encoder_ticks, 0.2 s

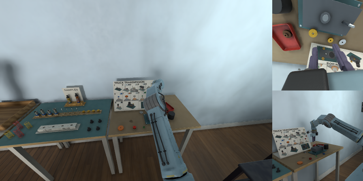R joints -9 61 -44 54 11 92 102, 728 -91 926, 0 -1 -100, -42 91 -1, 37. Torso joints 475. Camera 29 174 1487, 86 -10 -51, -11 -99 0
1945,2741,1546,2663,2172,3092,3208,37,475

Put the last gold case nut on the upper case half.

1966,2745,1626,2623,2114,3080,2966,37,475
